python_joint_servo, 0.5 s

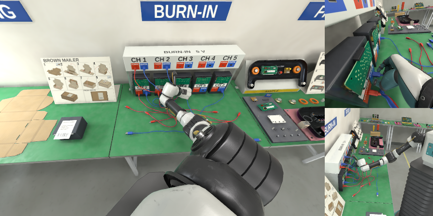R joints 18 35 56 -21 -78 152, 384 -699 50, 38 -54 -75, -82 -58 0, 12, tips 15 28 124, 15 67 125, 6 44 73, -10 40 65, -22 40 57. Torso joints 370. Base. Head -49 49. Camera 55 -65 688, 42 -49 -76, -75 -66 2
arm.servo_j([0.308, 0.610, 0.969, -0.359, -1.361, 2.659])
arm.gripper.move(0.012)
arm.move_thumb(0.015, 0.028, 0.124)
arm.move_index(0.015, 0.067, 0.125)
arm.move_middle(0.006, 0.044, 0.073)
arm.move_ring(-0.010, 0.040, 0.065)
arm.move_little(-0.022, 0.040, 0.057)
torso.move(0.370)
base.move(0.000, 0.000, 0.000)
head.move(-0.851, 0.848)

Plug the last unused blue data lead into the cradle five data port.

arm.servo_j([0.008, 0.693, 1.570, -0.226, -1.716, 2.667])
arm.gripper.move(0.013)
arm.move_thumb(0.015, 0.027, 0.124)
arm.move_index(0.015, 0.066, 0.125)
arm.move_middle(0.006, 0.043, 0.074)
arm.move_ring(-0.010, 0.040, 0.066)
arm.move_little(-0.021, 0.040, 0.059)
base.move(0.000, 0.000, -0.001)
